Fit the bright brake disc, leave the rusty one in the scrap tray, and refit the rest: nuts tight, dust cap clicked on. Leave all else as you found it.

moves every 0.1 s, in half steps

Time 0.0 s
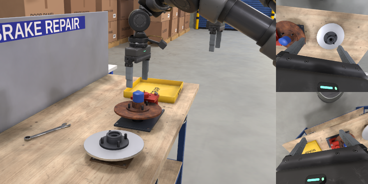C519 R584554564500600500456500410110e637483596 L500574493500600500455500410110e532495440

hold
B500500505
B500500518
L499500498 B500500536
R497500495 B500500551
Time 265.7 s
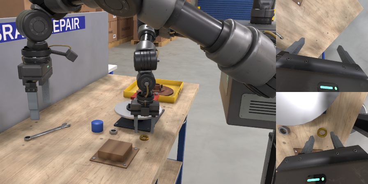C519 R508633511500600500600500499054e510529562 L437574422500600500508500400110e492496393

R500536500
R500526500
R502514501
hold
R500500500
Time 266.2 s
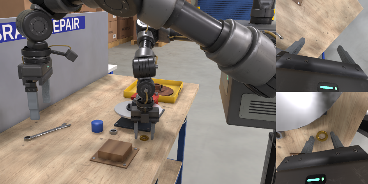C519 R508639511500600500600500499054e509534561 L437574423500600500508500400110e492496393

R500500500500500500460
R500500500500500500460
R500500500500500500460
R500500500500500500462
hold
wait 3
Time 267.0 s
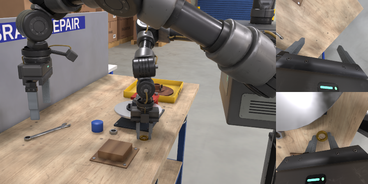C519 R508639511500600500600500499037e509534561 L437574423500600500508500400110e492496393

R500478500
R499454502500498500500
R500428508500488500500e511434512
R499414516500478500500e519420522
R495406538500470500500e531418538
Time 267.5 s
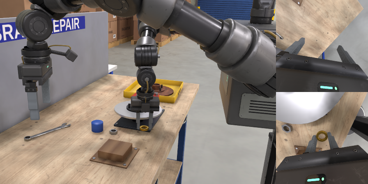C519 R508626513500600500600500507037e511523564 L437574422500600500508500400110e491496393

R491410560500466500500e543422560
R488418578500464500500e552430571
R486428585500464500500e558442575
R486436594501464498500e561454576
R484446597501464498500e563464572
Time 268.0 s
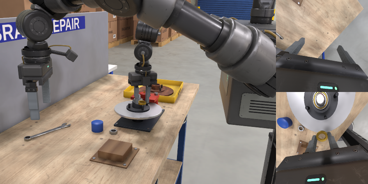C519 R505607530500600500594500534037e525506582 L437574423500600500508500400110e491496393

R483462601502464501500e561476570
R484478599502466501500e554488559
R490504572500472500500
R495522540500478500500
R498522514
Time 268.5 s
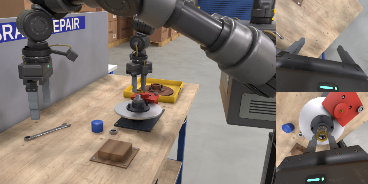C519 R501602553501600500579500561037e535505595 L437574423500600500508500400110e492496393

R498508501502496501500
hold
hold
hold
R502502501
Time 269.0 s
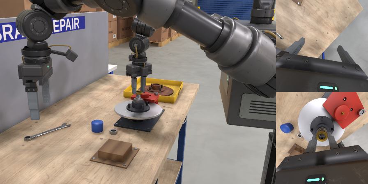C519 R501603553500600500578499562037e535505595 L437574423500600500508500400110e491496393

R500506500
R500514500
R500520500
R502522501
R500520500
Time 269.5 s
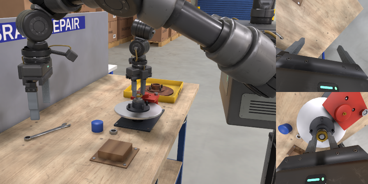C519 R501607553500600500578499562037e534508595 L437574423500600500508500400110e492496393

R500512500
hold
hold
R502504501
R502508501
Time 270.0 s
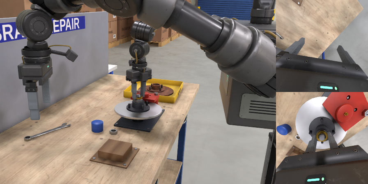C519 R501609553500600500578500562037e533509595 L437574422500600500508500400110e492496393

R500508500
hold
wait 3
R500502500500500500510
hold
hold
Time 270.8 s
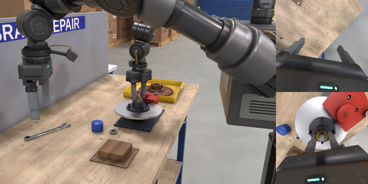C519 R501610553500600500578500562046e533510595 L437574423500600500508500400110e491496393

hold
hold
hold
R502486499
R502464499
R489452487
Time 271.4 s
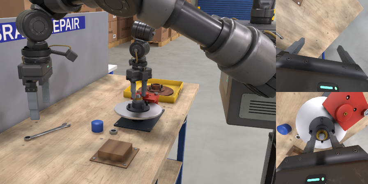C519 R501607553500600500578500562047e534508595 L437574423500600500508500400110e492496393

R469456464e484466462
R450478442500502500500
R439510428
R435536421
R436548425500502500500
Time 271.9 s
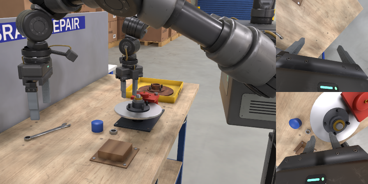C519 R489605538501600500579499561047e524507581 L437574422500600500508500400110e492496393

R439556428
R445562432499502502500e449550423
R452572442499502502500e457554432
R467582461499502502500e468564453
R482580482e479560473
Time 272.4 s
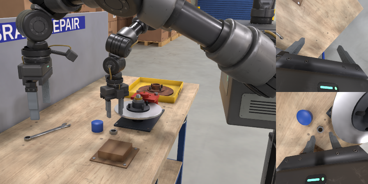C519 R476622522501600500580499560047e511521563 L437574422500600500508500400110e491496393

R495566496
R499542502
R502520501
hold
hold
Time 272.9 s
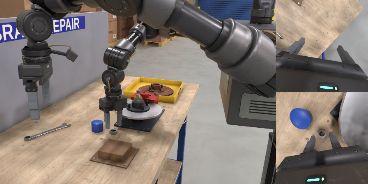C519 R476632522500600500580500560047e509528561 L437574423500600500508500400110e491496393

hold
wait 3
R499498502
hold
hold
hold
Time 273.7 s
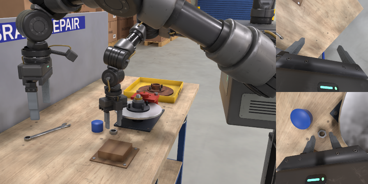C519 R475632522500600500580500560047e510528561 L437574423500600500508500400110e491496393

R500516500
R500532500
R502538501
R502528501
R500516500
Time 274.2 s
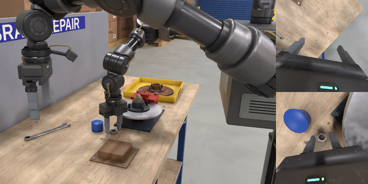C519 R476638522500600500580500560047e509533560 L437574423500600500508500400110e491496393

hold
R501500498
R501498498500500500460
R500500500500500500460
R500500500500500500460
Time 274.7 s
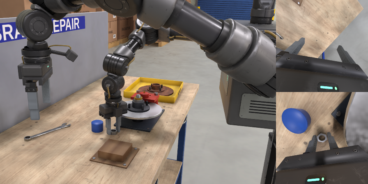C519 R476639522500600500580500560030e509533560 L437574423500600500508500400110e491496393

R500500500500500500470
hold
hold
R500478500
R502454501
R501432502500494500500
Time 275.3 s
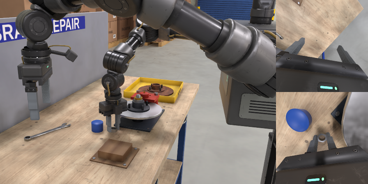C519 R475634522500600500580500560029e509530561 L437574423500600500508500400110e491496393

R508422509500486500500e513434512
R521412523500476500500
R534410541500468500500
R548416558501462498500
R555426568501460498500
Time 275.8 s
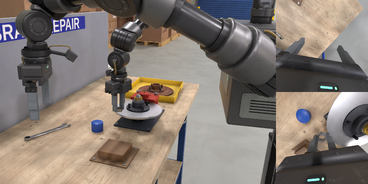C519 R482613529500600500565500576029e516512570 L437574422500600500508500400110e491496393

R560436573501462498500
R563444576500462500500e568446574
R565458577500462500500e569468580
R564472575501462498500e564494581
R546500557501468498500
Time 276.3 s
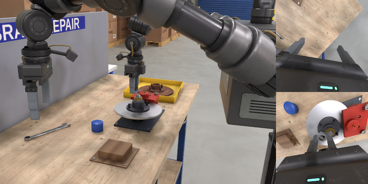C519 R498600549499600500535500594029e533502591 L437574422500600500508500400110e491496393

R526522532501470498500
R507522510501442498500
R500508500500406500500e498514506
R501500498500388500500e500510506
R502498501500384500500
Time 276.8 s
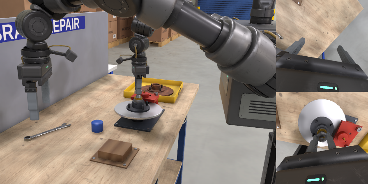C519 R501603553500600500484500599029e535505595 L437575422500600500508500400110e491496393

R501500502500384500500
R500500500500384500500
R499500498500382500500
R499500498500382500500e499504502
R500498500500382500500
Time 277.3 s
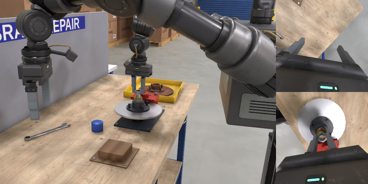C519 R501603553500600500403500526029e535505595 L437574422500600500508500400110e491496393

R502500501500390500500
R502500501500428500500
hold
hold
R500498500500500500500
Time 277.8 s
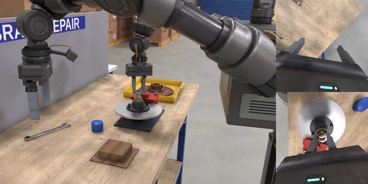C519 R501603553500600500403500474029e535505595 L437574423500600500508500400110e491496393

hold
hold
R501502498
R502504499
R502510499
R501514498
